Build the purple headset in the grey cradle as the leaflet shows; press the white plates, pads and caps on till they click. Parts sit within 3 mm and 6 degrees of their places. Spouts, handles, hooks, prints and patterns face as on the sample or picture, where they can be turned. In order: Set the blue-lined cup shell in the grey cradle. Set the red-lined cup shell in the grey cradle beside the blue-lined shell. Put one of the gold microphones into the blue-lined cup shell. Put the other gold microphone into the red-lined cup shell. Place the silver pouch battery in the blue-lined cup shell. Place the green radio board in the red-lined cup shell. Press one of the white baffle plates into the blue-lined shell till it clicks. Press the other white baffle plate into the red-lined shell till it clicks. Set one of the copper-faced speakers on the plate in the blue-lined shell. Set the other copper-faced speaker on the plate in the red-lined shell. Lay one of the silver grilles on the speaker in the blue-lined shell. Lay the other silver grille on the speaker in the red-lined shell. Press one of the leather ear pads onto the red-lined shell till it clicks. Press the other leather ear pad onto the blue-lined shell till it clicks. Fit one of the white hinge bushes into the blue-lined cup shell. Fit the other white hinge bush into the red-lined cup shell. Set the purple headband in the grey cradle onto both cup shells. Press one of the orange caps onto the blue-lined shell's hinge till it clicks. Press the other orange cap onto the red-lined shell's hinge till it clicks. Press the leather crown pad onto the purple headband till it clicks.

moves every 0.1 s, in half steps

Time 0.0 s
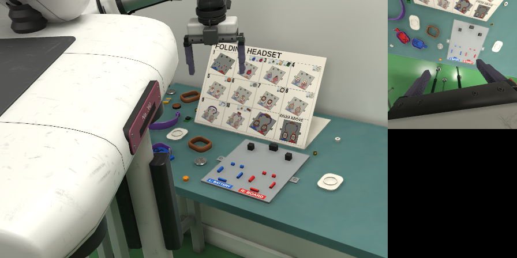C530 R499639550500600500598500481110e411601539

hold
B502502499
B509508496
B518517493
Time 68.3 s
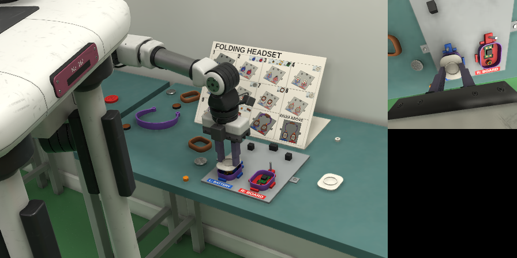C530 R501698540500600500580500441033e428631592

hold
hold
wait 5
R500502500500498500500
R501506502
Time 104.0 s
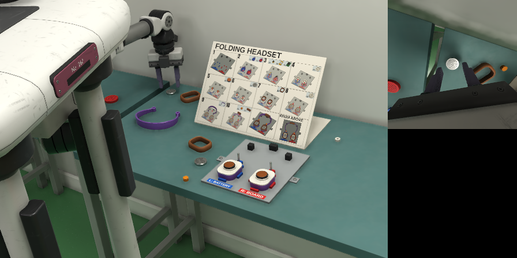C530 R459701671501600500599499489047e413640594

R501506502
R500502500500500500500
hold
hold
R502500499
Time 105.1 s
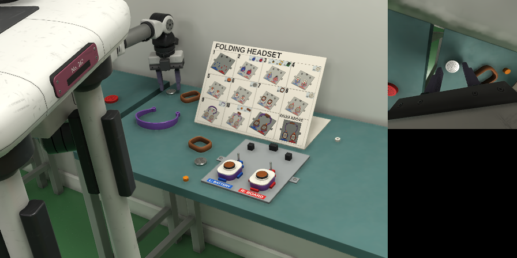C530 R460704672500600500599500489047e414641594

R502518499
R502512499
R500504500
hold
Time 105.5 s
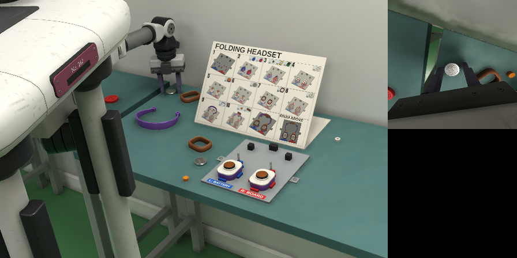C530 R460707672500600500599500489047e414643594

R500500500500500500484
hold
R500500500
hold
hold
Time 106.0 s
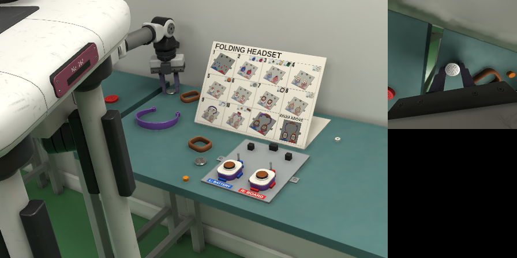C530 R460707672500600500599500489033e414643594

hold
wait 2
R500482500
R500464496
R503440480
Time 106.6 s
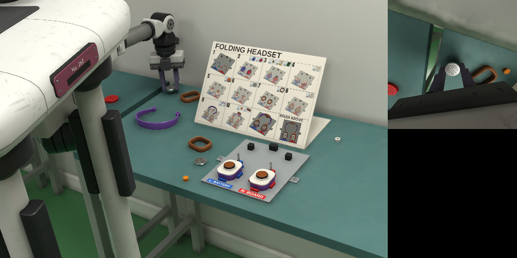C530 R460702671500600500599500489034e413641594

R507430458
R512436431
R517454407
R518474392
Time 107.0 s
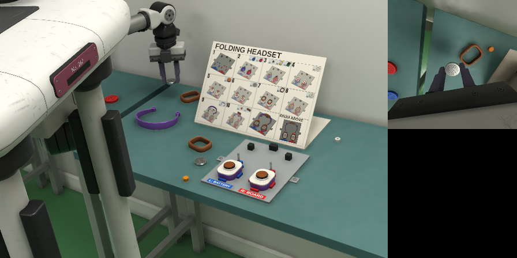C530 R462691658500600501599501489034e400633592

R520486387
R519498385
R519500385e454498486
R519500385e463500489
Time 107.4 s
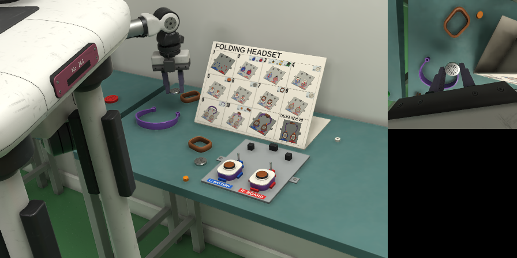C530 R466689632500600501599501489034e388631589

R521500384
R524500385
R528500386
R532500389
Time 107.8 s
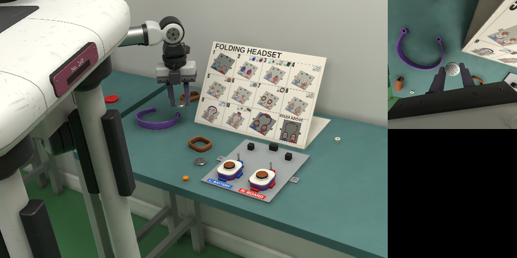C530 R471689608499600501599501489034e383629587

R536500389
R539500390
R543500391
R546502394
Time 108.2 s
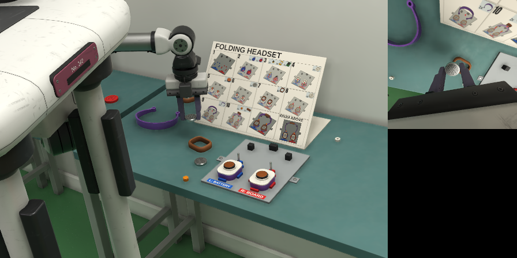C530 R479689585499600500599501489034e388628589

R549500395
R550500397499498498500
R552500396
R552502396
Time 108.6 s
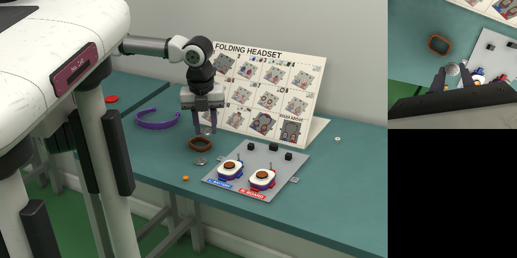C530 R490689564500600500599500490034e401626592

R552504396
R549512401
R545520412
R534528433
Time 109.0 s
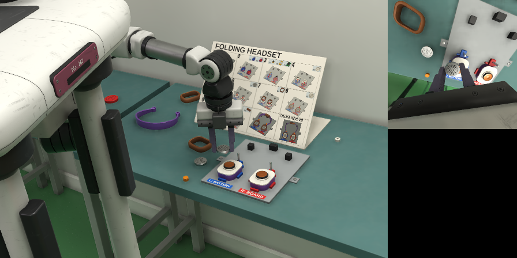C530 R498692546500600500599500490034e421625592

R521530455
R511526479
R505516491
hold
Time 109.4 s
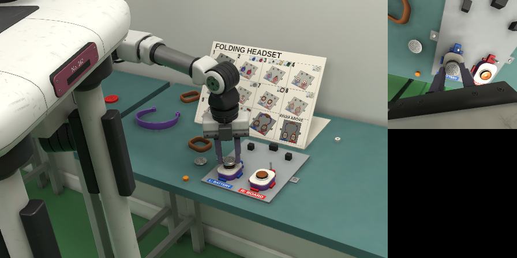C530 R501697540500600500599500490034e428627592

hold
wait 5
R498502501
R498506501
R498508501
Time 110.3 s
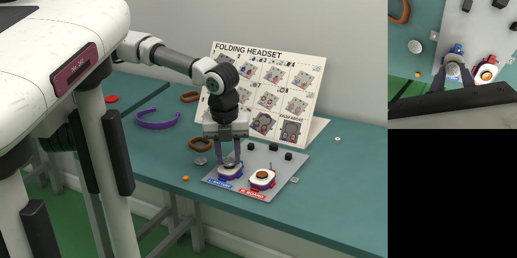C530 R501698540500600500599500490034e428628592

R500510500
R500512500
R500512500
hold
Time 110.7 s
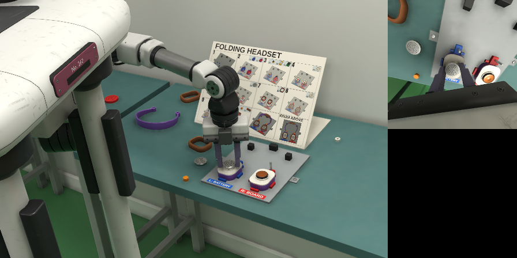C530 R501700540500600500599500490034e428629592

hold
R500502500500500500510
R500502500500500500504
hold
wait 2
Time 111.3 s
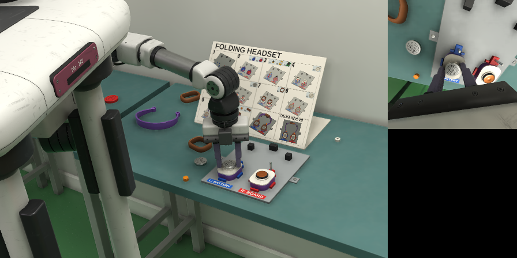C530 R501700540500600500599500490038e428629592

hold
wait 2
R501484502
R497470503
R481462518e467488502
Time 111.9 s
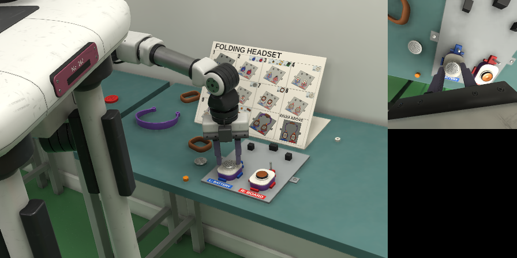C530 R501698540500600500599500490038e427627592

R461466537500500500509
R439480558
R428498567501502502500
R434522562
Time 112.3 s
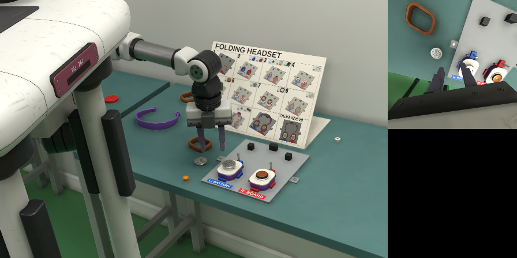C530 R490693551500600500599500490045e410626593

R448542548
R470546529
R486538514
R497524503
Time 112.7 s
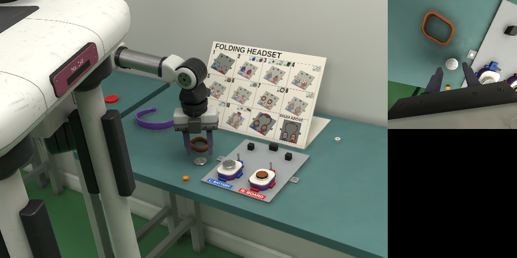C530 R483700558500600500599500489047e400630592

R498512501
R500504500
hold
hold
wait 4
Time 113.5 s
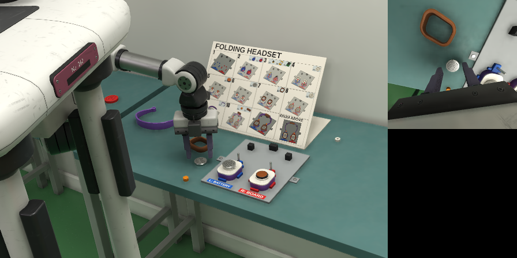C530 R482703558500600500599500489047e400631592

R500510500
R502520499497500499500
R501524497
R500520500
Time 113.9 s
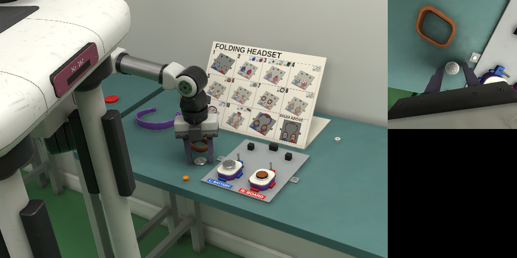C530 R483706558500600499599500489047e400633592

hold
R500504500
hold
R500500500500500500484
hold
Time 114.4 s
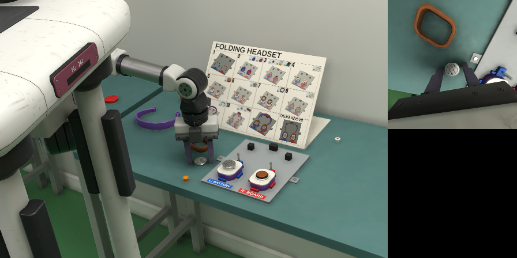C530 R483707558500600499599500489046e400634592

hold
hold
hold
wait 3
R500486500
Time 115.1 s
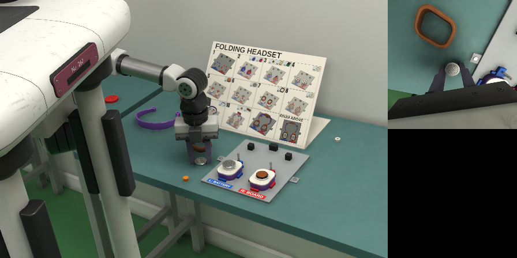C530 R483707558500600499599500489034e400634592

R503468497
R515450488
R531442475
R553448455
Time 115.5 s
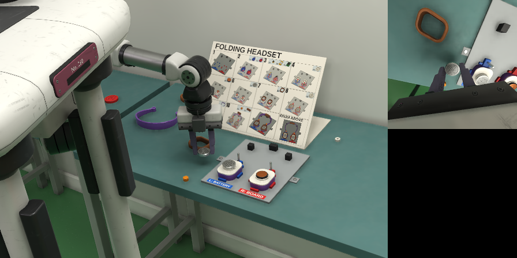C530 R487697554500600499599500489034e403629592

R570464443
R580480434
R581490432
R581498432
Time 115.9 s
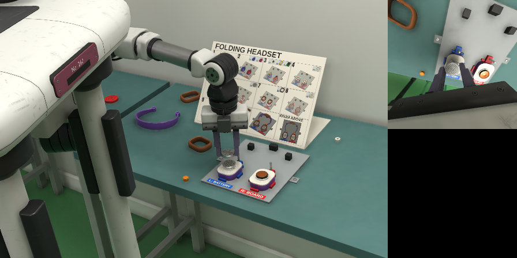C530 R503693541500600499599500489034e425626592

R581504434e609510481
R575508438
R564512445
R547516460
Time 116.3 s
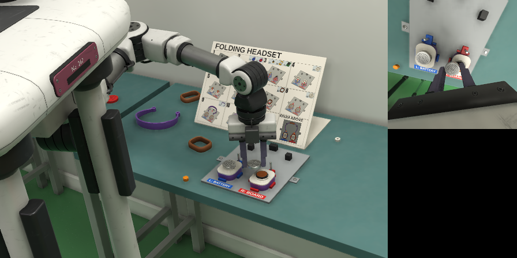C530 R518694528500600499599500489034e447628587

R531516475
R515514488
R507508495
R502504499
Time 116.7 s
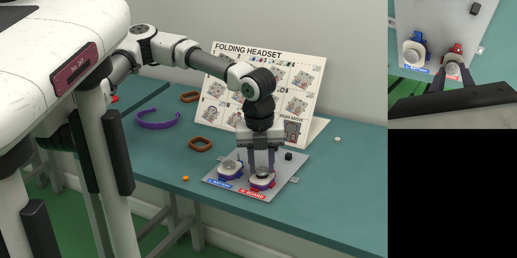C530 R521697526500600499599500489034e452629585

hold
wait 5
R498502501
R498504501
R499508503
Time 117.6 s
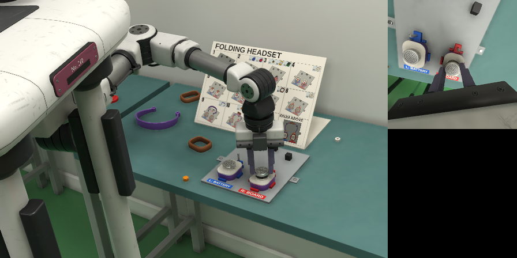C530 R520698526500600499599500489034e452629585

R501510502
R500512500
hold
hold
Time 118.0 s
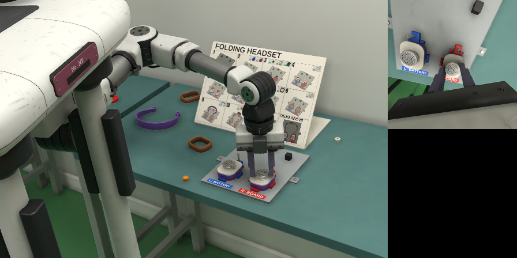C530 R520699526500600499599500489034e452630585

hold
R500502500500498500510
R500502500500498500504
hold
hold
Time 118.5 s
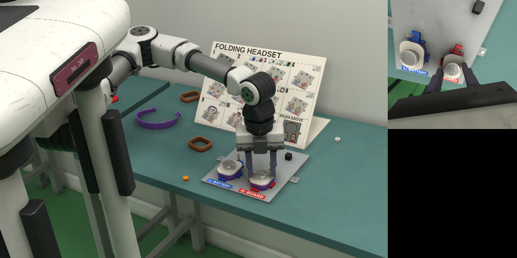C530 R520700526500600499599500490038e452630585

hold
hold
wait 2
R500482500
R498466505
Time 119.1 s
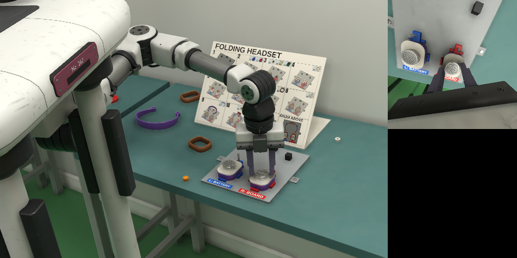C530 R520697526500600499599500490038e452630585

R481462529
R464468555500500500538
R448480581
R441490592500498500500
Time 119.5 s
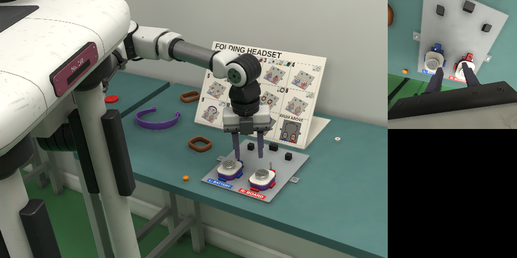C530 R512692539500600499600499490053e440626589

R437498596
R437500596
R437500596501498502500
R437500596
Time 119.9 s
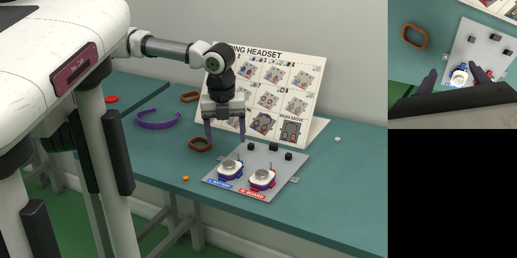C530 R499692559500600499600500491076e418627593

R437500596
R437500598502498499500
R439500597
R438500595
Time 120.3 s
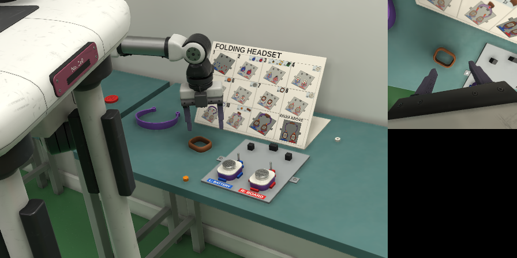C530 R486691579501600500600499492076e398628591

R437500596501498502500
R437500596
R437500598500498500500
R437500598500498500500e448516484
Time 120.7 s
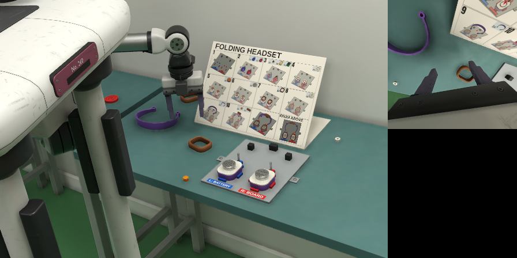C530 R473691599500600499600500494076e385629588

R437500596e457512484
R441502596503498501500
R447500600
R457500605500498500500
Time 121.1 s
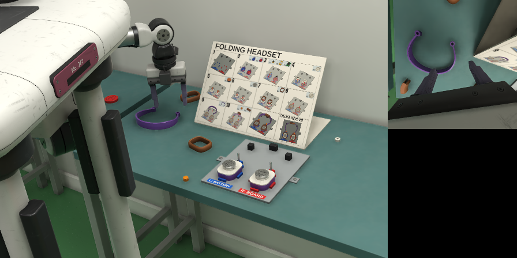C530 R462691620500600500600500495076e378631585

R476500608500498500500
R498502610
R530502604503498501500
R555502597
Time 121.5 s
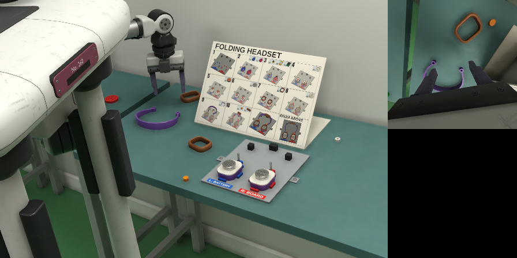C530 R463692642500600500600500496076e386632589

R570508586502498499500
R570518575
R554530554
R537534533503498501500
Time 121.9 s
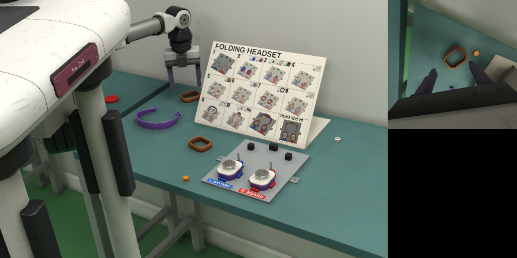C530 R475696656500600500600500497076e408635593

R519528516
R511518506
hold
hold
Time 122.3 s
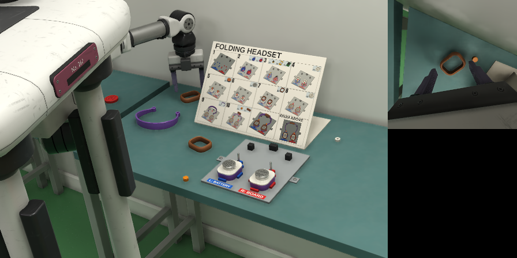C530 R476699657500600500600500498076e412638594

hold
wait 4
R500510500
R499520498497500499500
R499528498
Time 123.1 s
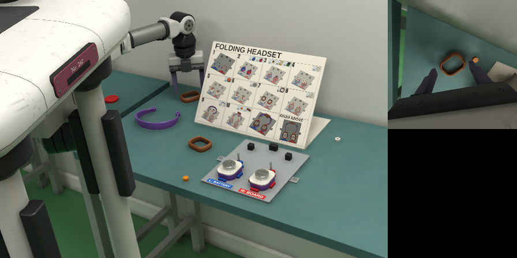C530 R476700657500600501600500498076e412639594

R502526499498500501497
R502522499500500500500
R500516500
R498510501500500500497
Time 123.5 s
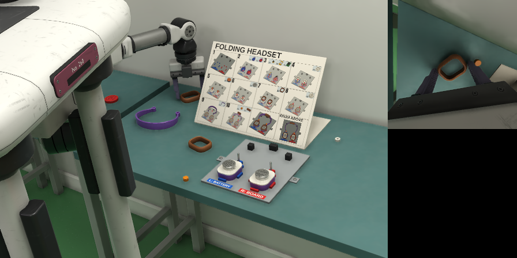C530 R477705657500600499600500498073e412641594

hold
R502502499500500500497
R500500500
R500500500500500500497
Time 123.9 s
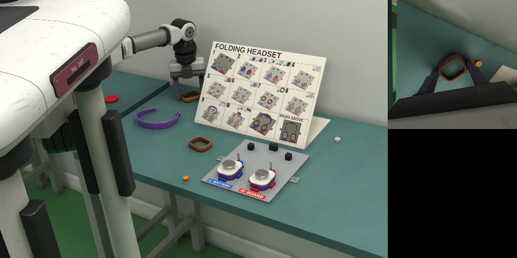C530 R477706657500600499600500498068e412641594

R500500500500500500497
R500500500500500500497
R500500500500500500497
R500502500500500500497
R500502500500500500497
R500502500500500500497
R500502500500500500497
R500502500500500500497
R500502500500500500497
R500498500500500500497
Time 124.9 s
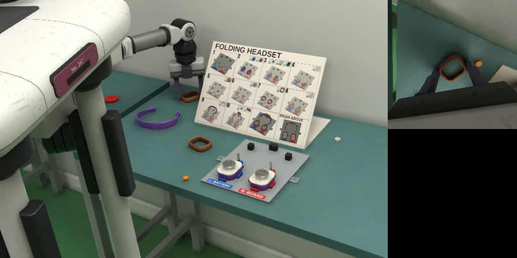C530 R477706657500600499600500498064e412641594

R500484500500500500497
R497462499500500500497
R489434489500496500497
R480420476500492500497
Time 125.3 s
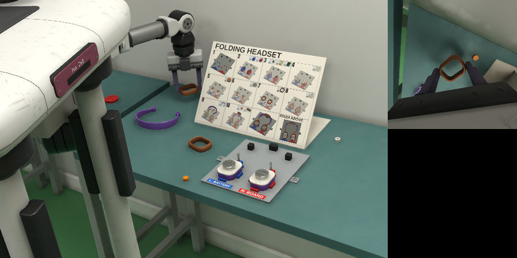C530 R475696656500600500600500500063e410637594

R459430451500490500497
R442450428500488500497
R442474407500488500497
R456492395498488501497
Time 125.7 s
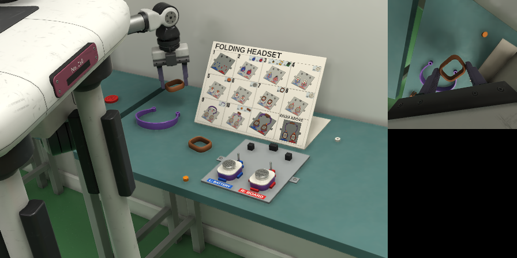C530 R465688640500600500600500508062e392630590

R483500386498486501497
R506502384497486499497
R527500384497488499497
R540500388498488501497
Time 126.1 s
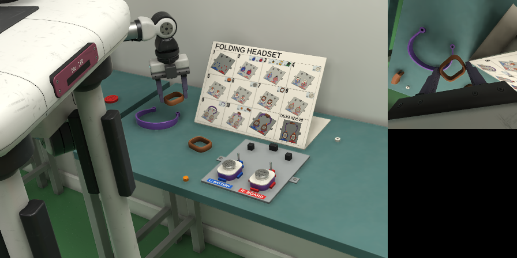C530 R466688616500600500599500517061e381628586

R549500389500486500497e515494505
R551500390500486500497e523496508
R551500390497488499497
R550500392497488499497
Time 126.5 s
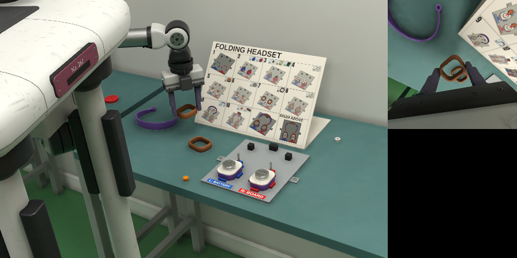C530 R477688593500600500596500526061e385626588

R550500392500488500497
R550500392500488500497
R552500392498486501497
R552500392497486499500
